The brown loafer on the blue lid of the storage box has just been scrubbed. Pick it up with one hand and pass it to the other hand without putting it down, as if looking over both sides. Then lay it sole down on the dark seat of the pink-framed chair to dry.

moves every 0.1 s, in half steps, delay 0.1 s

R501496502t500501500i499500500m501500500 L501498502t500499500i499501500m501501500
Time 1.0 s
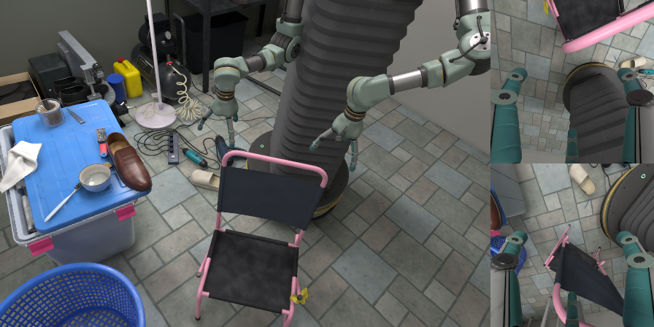C547 R501689462500600500600500494142t500418647i571541647m429541647e551628512 L598676434500600500400500506142t500582647i571459647m429459647e658581436

R490496499500500504500t500509500i492496500m508496500 L501490502t500491500i492505500m508505500
R474494495502500511500t500512500i490494500m510494500 L503476501499498503500t500488500i490506500m510506500
R451490488504502521500t500511500i491494500m509494500 L503458501498496504500t500489500i490505500m510505500
R429486483507502531500t500508499i491495499m509495499 L503444498496496505500t500492500i491505500m509505500
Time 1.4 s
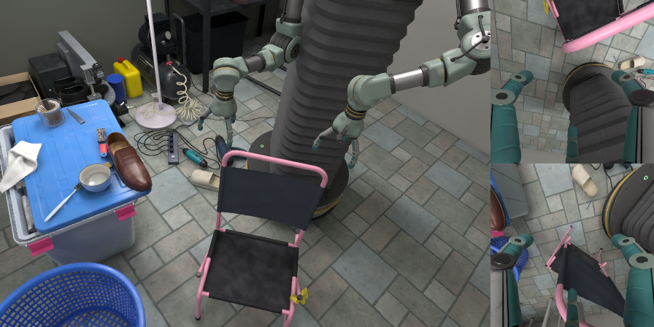C547 R498689461497600501600503494127t500428647i562536647m438536647e550628511 L598675434499600500400499506127t500572647i562464647m438464647e659580435

R411482477508502540500t500506500i491495500m509495500 L504428495494496506500t500494500i490505500m510505500
R399478472508502544500t500505500i491495500m509495500 L503416493494494509500t500495500i490506500m510506500
R391472470507502547500t500506500i490494500m510494500 L501406490494492509500t500495500i491506500m509506500
R390466466506500548500t500507500i490494500m510494500 L500402488494492509500t500493500i490506500m510506500
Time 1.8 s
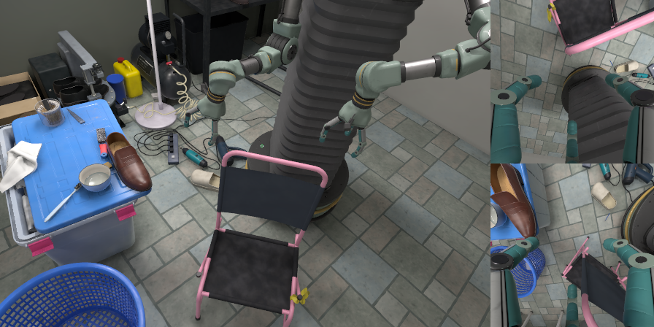C547 R483686458476597506597525493106t500436647i551530647m449530647e547627506 L598663433496600497400496503105t500564647i551471647m449471647e663574432

R391458463504498549500t500508500i490494500m510494500 L499400487494494509500t500492500i490506500m510506500
R392452460501498548500t500508500i490494500m510494500e456488470 L497398483494494509500t500492500i490506500m510506500
R394446457500496549500t500508500i490494500m510494500 L495398480494492509500t500492500i490506500m510506500
R398440455498494550500t500508500i490494500m510494500 L494400478494492509500t500491500i489506500m511506500
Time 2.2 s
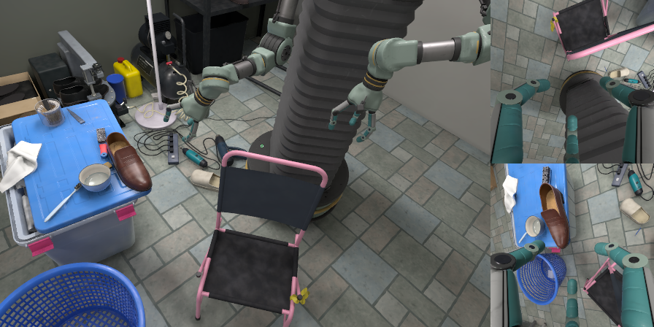C547 R463680452450586508586550495081t500446647i539523647m461523647e541626500 L598647430491599493400491499080t500554647i539478647m461478647e668564429

R400434451497492549500t500508500i495497500m505497500 L492402475494492509500t500492500i495503500m505503500
R405428448497490549500t500512500i495497500m505497500 L492402472494492509500t500489500i495502500m505502500
R408424446496488547500t500512500 L490404468492494510500t500488500
R411420442496486547500t500503500i494497499m506497499 L489404467494494509500t500497499i493504498m507504498
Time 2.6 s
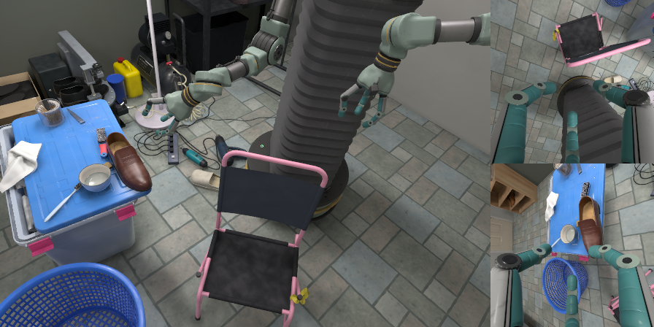C547 R445669444428569505569572498061t500458647i532518647m468518647e533623496 L596630425486598488401485495061t500542647i531482647m469482647e671554427

R416418439495484545500t500511497i483491494m517491494 L488406465494494509500t500489497i483510494m517510494
R421416436495480545500t500505499i495497499m505497499 L486406462494492509500t500495499i496503499m504503499
R427414434495478545500t500502500i505502501m495503501 L483406461494492509500t500487498i491505497m509505497
R431412432494476544500 L485408460494494509500t500502501i510494503m490494503
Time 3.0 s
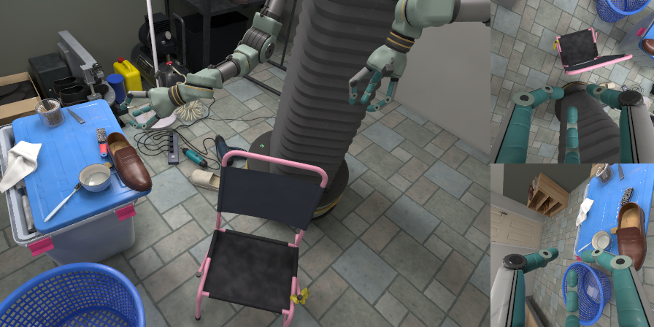C547 R429654432411545495545589502043t500467646i524514645m476514645e523619491 L593613418481597483403479491037t500531645i521488644m479488644e673543426

R438410428494474541500 L485408460494494509500
R442412428496470540500 L485408460494494509500
R447412424497468537500i501501500m499500500 L485408460494492509500t500502501i504498501m496498501
R453416426500466535500 L483408461494494509500
